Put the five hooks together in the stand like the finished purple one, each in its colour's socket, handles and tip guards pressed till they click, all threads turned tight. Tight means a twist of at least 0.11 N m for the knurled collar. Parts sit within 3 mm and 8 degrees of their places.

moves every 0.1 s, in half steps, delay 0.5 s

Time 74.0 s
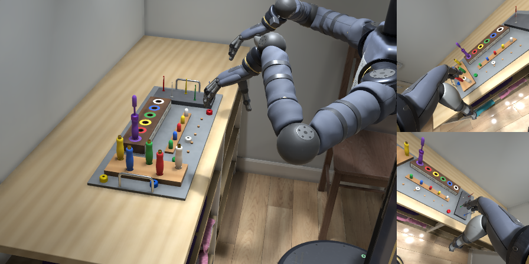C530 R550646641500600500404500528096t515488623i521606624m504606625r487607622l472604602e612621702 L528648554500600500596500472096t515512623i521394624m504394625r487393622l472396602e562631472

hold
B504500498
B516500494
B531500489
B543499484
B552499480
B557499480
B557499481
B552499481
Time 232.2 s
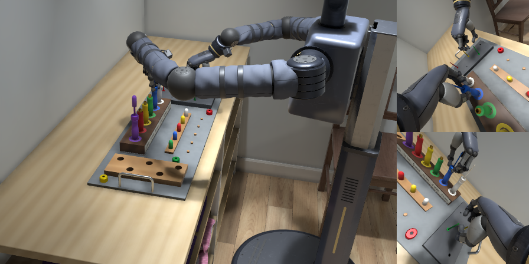C530 R504685672487599499401487490012t518527606i517566608m507543574r490540566l479540559e599641724 L468676639497600501464500407015t519469624i525438626m505439625r490457556l478458551e496632549

Lt498501500i500497500m500498500r500501502l500501502
Lt497501500i499498499r500501504l500501503
Lt496501500m501499500r500503505l501502506
Li499500499r500501506l500501504
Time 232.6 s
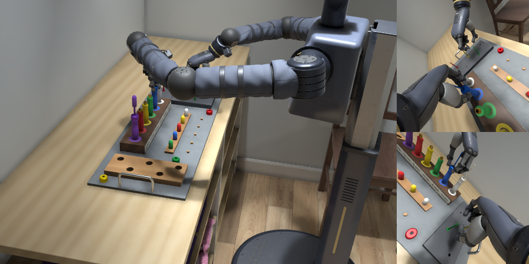C530 R504685672487599499401487490012t518527606i517566608m507543574r490540566l479540559e599641724 L468676639497600501464500407021t521472624i525435626m505436625r490457556l478458551e496632549

Li499501500r500500504l500500503
Lt499500500r500499503l500500502
R500502500t500503500i500497500 Lt499505500i500496500m500495500r500500502
R502518499t500505500i501495500 L500490500t499507500i500493500m500492500r500500502l501500501
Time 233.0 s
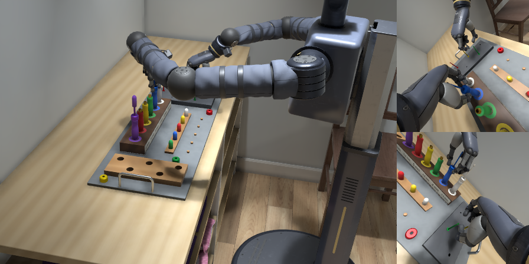C530 R504685672487599499401487490012t518527606i517566608m507543574r490540566l479540559e599641724 L468676639497600501464500407025t518473624i525432625m505434625r490458559l478459553e496632549

R505538497i501495500 L500476500l501500501
R503542498i501495500 L500454500r500500501
R502536499i500495500 L501438502
R502524499t500501500i500495500 L501428502l500501501
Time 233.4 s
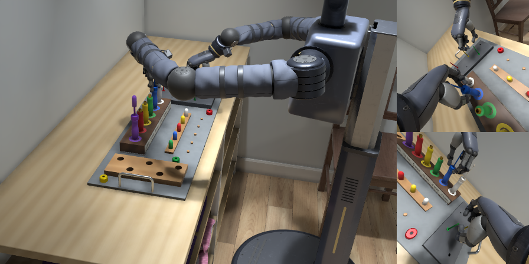C530 R504685672487599499401487490012t518528606i517566608m507543574r490540566l479540559e599641724 L468676639497600501464500407026t516474624i524433625m506433625r490459564l478460557e496632549

R500512500t500502500i500495500 L503432498
R500504500t500504500i501495500 L512448479500492500500
Rt500504500i501495500 L524468458500480500500
L535496436500466500500e503494397
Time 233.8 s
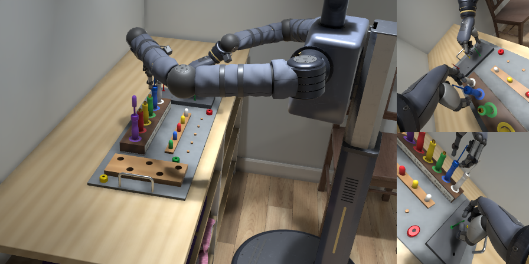C530 R505692672487599499401487490004t518532607i518560608m507543574r490540566l479540559e600645723 L467668639497600501464500407039t515480624i524426625m506426625r490459566l479460559e496628549

Rt500499500i500499500 L542520421500454500500
Rt500501498i500498498r500500499 L541536416500446500500
Rt500502498i500497498m500500497r500500497l500500498 L540544419500440500500
Rt501504498i501496498 L537546422499436498500
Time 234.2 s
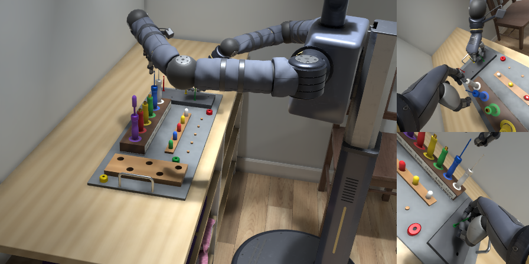C530 R505695672487599498401487490000t518535607i519554608m507543574r490540566l479540559e600646723 L470656637496600501468500405040t515481624i524426625m506425625r490459566l479461559e495623543

R500496500m500500497r500500497l501500497 L534548421499434498500
R500468500m500500497r500500497 L529550420500432500500
R499436498t500503499m500500497r500500497l500500498 L526550420500430500500
R490424480m500500497l500500498 L522548418500428500500
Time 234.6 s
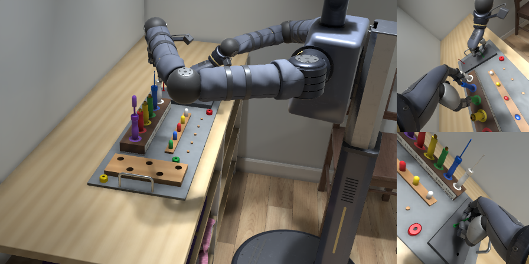C530 R505695671487599499401487490000t517536606i519552608m507543574r490540566l479540559e600645723 L478661619495600500504500400040t515481624i524426625m506425625r490459566l479461559e499623517

R480432458m500501498r500501498l500501498 L518548418500430500500
R467444440 L515550418497432500500e524510465
R459454429 L514550416497436500500
R454460425 L512548417498442501500
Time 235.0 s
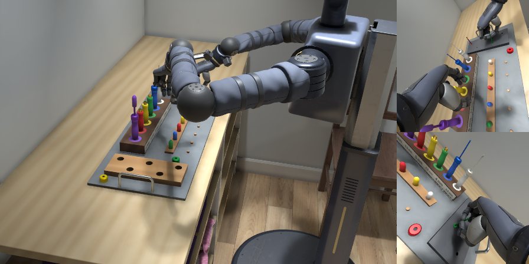C530 R505690671487599499401487490000t518536606i520551608m507543569r490540562l479540556e600643723 L485671602496600498552500415040t515481624i524426625m506425625r490459566l479461559e507626500

R451462425 L512548417499448498500
R445466426 L510540431499460498500
R440468430 L507532451498472501500
R436470435 L504520475498486501500
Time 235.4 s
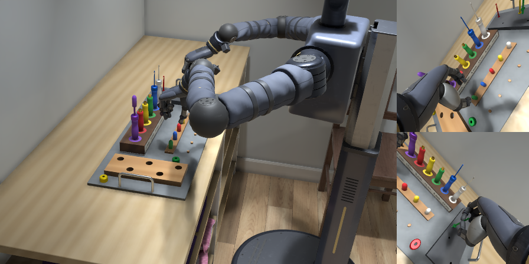C530 R499676661487599498401487490000t517536606i520551608m507544567r490541560l479541554e586640719 L489682583498600496588500452040t515481624i524426625m506425625r490459566l479461559e514629491

R433472437
R430474440 L500500500
R429478443
R440486454
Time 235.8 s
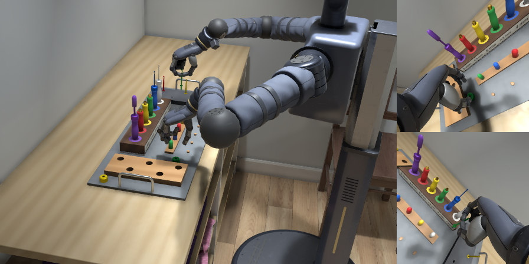C530 R488668645488599499401487490000t517536606i520551608m507544567r490541560l479541554e568637708 L491692567499600495599500485040t515481624i524426625m506425625r490459566l479461559e520632485

R455496468
R475500486
R493500497
hold
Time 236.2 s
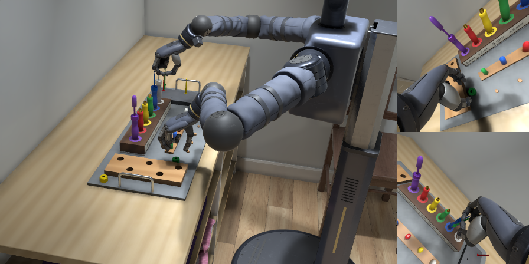C530 R473662631488599499401488490000t517536606i520551608m507544567r490541560l479541554e553633693 L492693565499600495599500489040t515481624i524426625m506425625r490459566l479461559e521632484

hold
R500510500
R500520500
R500522500
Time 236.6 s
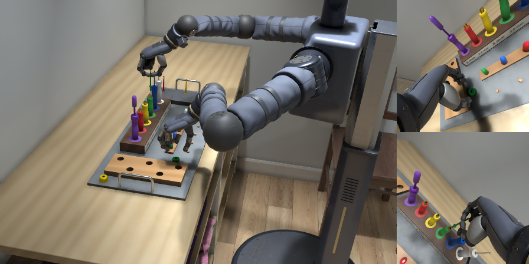C530 R464661625488599499401488490000t517536606i520551608m507544567r490541560l479541554e549631686 L492693565499600495599500489040t515481624i524426625m506425625r490459566l479461559e521632484

R500516500
R501514502
R501516502
R500516500
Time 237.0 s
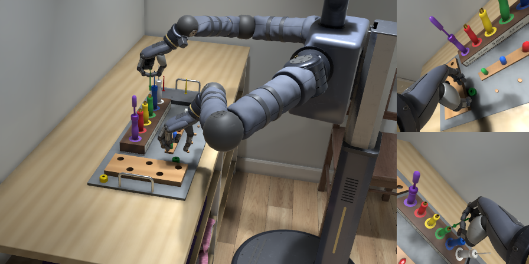C530 R464663625487599499401487490000t517536606i520551608m507544567r490541560l479541554e550632687 L492693565499600495599500489040t515481624i524426625m506425625r490459566l479461559e521632484

R500516500
hold
hold
hold
